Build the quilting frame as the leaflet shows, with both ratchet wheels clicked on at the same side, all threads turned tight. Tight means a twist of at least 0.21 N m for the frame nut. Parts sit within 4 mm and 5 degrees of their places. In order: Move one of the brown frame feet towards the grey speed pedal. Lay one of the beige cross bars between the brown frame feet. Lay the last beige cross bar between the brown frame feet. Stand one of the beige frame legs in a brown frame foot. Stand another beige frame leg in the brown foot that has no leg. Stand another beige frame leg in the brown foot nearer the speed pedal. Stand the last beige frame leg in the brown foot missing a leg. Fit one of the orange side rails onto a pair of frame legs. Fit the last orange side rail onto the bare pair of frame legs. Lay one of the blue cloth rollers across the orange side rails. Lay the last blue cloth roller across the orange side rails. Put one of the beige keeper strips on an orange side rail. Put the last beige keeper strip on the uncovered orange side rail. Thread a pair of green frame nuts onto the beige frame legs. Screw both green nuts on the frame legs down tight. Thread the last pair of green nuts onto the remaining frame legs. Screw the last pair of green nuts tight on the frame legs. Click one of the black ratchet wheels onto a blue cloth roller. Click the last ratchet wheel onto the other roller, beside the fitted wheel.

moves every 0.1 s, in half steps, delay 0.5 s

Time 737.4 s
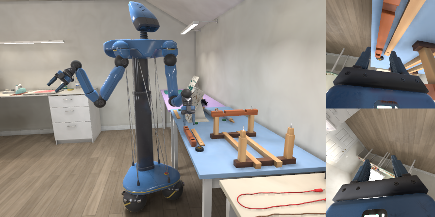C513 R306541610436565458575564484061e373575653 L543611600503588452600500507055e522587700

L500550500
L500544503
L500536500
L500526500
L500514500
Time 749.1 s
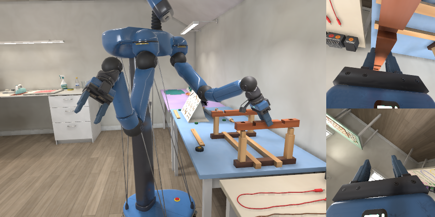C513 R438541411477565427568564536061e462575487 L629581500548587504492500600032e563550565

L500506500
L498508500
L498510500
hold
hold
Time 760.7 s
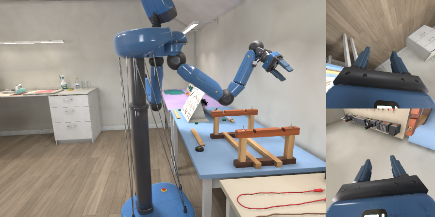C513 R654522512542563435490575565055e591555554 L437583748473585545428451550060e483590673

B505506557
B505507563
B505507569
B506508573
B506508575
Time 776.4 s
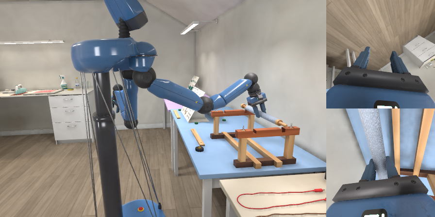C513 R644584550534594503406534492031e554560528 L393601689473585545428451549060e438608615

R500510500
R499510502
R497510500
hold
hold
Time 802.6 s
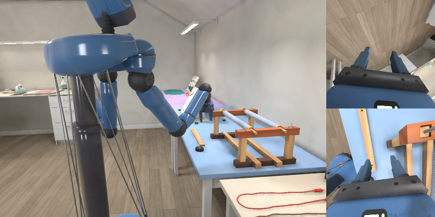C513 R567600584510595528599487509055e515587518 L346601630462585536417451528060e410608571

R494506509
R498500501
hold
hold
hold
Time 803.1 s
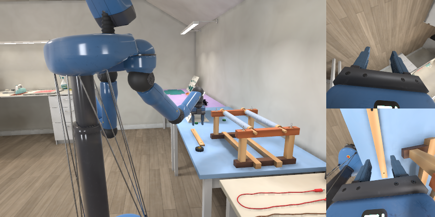C513 R557612601501600502600499506055e515574535 L346601630462585536417451528060e410608571

R501524502
R503548500
R502562499
R502564499
R500560500
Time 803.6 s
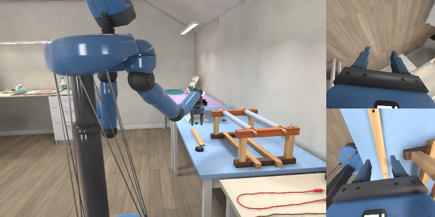C513 R556612602500600500600500506055e515572536 L346601630462585536417451528060e410608571

R500552500
R500542500
R500530500
R500516500
hold
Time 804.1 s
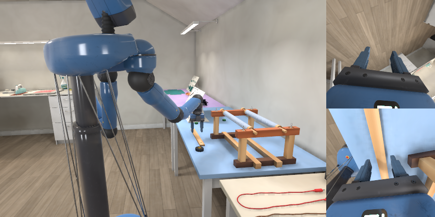C513 R557627602500600500600500506055e514574535 L347601630462585536417451528060e410608571

hold
R499498498500500500460
R499498498500500500460
R500500500500500500460
R500500500
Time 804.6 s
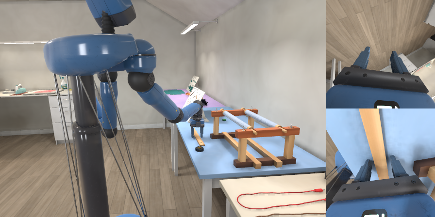C513 R557636602500600500600500506055e514574535 L346601630462585536417451528060e410608571

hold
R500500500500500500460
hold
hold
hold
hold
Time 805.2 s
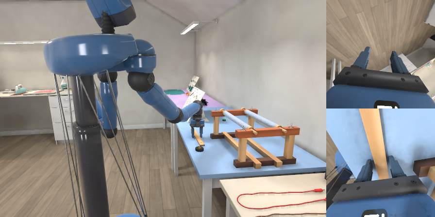C513 R557635602500600500600500506041e514574534 L346601630462585536417451528060e410608571

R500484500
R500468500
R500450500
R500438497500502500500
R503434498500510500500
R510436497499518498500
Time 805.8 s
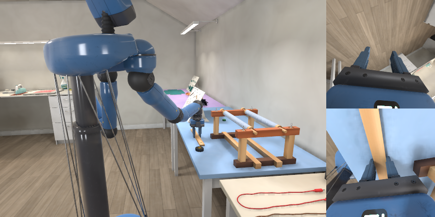C513 R557635602500600500600500506031e514574534 L346601630462585536417451528060e410608571

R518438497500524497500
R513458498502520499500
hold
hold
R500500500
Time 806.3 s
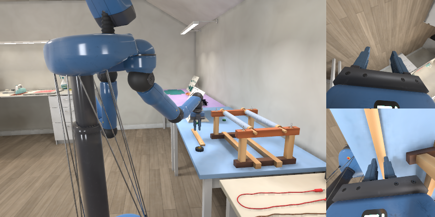C513 R557620602501600501600499501014e514574535 L346601630462585536417451528060e410608571

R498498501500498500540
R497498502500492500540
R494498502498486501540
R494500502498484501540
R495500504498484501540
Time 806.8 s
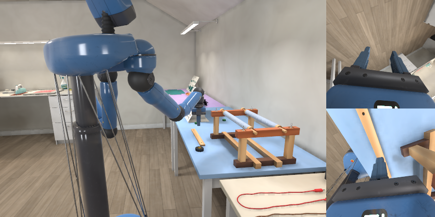C513 R559613601502600501599499490000e516572536 L346601630462585536417451528060e410608571

R495498504500486503540
R497498502501492502529
R497500500500496500500
R499500498
hold
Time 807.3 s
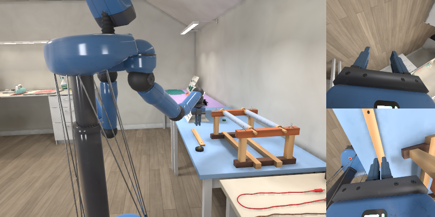C513 R558613602501600500600499500018e516571536 L346601630462585536417451528060e410608571

hold
R499522498
R499546496498500501500
R499562496
R500566500
R500562500
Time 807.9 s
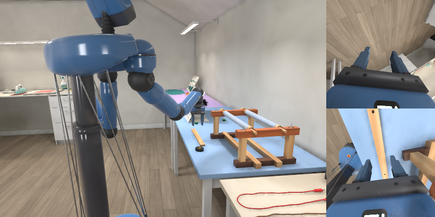C513 R558613602500600500600500506054e515571537 L346601630462585536417451528060e410608571

R499552498
R499540498
R500530500
R501514502
hold
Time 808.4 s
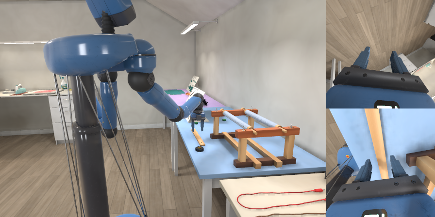C513 R558625602499600499600501506054e515573535 L346601630462585536417451528060e410608571

R500500500
R499500498500500500460
R499500498500500500460
R500500500500500500460
R500500500500500500460
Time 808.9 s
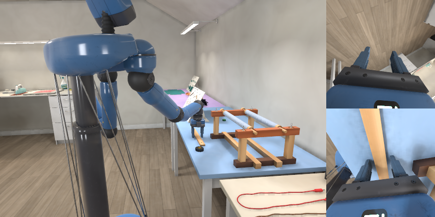C513 R558635602499600499600501506054e515573535 L346601630462585536417451528060e410608571

R500498500500500500464
hold
hold
hold
R500484500
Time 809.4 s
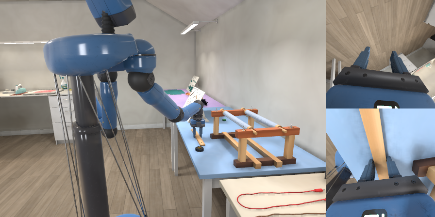C513 R558635602500600499600501506032e515573535 L346601630462585536417451528060e410608571

R500468500
R500450500
R500438497
R505432494502506493500
R511434492503512488500
R515436484504518482500
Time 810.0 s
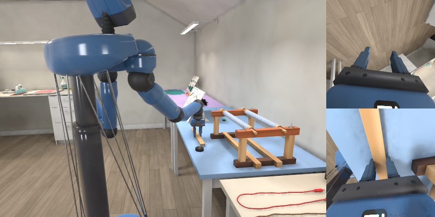C513 R558633602500600499600500506031e515573535 L347601630462585536417451528060e410608571

R520438477504522479500
R522442473504522479500
R522448473504520482500
R518460477502516486500
R512474483501512492500
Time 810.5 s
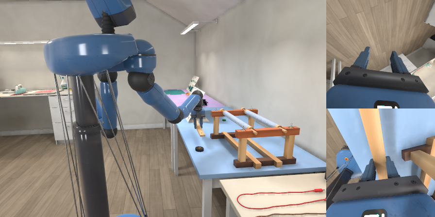C513 R559616601506600501600494500031e514575534 L346601630462585536417451528060e410608571

R506488491501508494500
R500496497
R498498501500500500500
R500498500
hold
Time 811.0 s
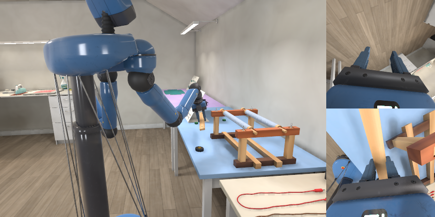C513 R565602594523597503596478481031e512579531 L346601630462585536417451528060e410608571

R500492500e500494500 L500492500e500492500
R500480500e500480500 L500480500e500480500
R500466500e500468500 L499468498e502468499
R499456498e500460500 L499458498e498460501
R499446498e501456502 L500448500e493458508
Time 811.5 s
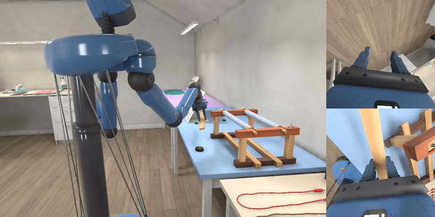C513 R565601593525597502595476479031e512579531 L346601630462585536417451528060e410608571

R500452500e501458502 L500452500e494460505
R500460500e500460500 L500458500e498460501
R500458500e500460500 L500458500e500460500
R500460500e500460500 L500460500e502460499
R500458500e500460500 L499460498e500460500
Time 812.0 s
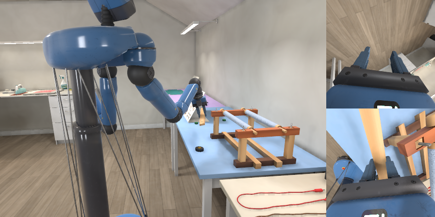C513 R565593593525597503595477479031e512573531 L346592630462585536417451528060e409601571

R500460500e500460500 L499460498e500460500
R500458500e500460500 L500460500e500460500
R499460498e500460500 L500460500e502460499
R500460500e499460498 L500462500e502460499
R500462500e499462498 L500462500e502460499
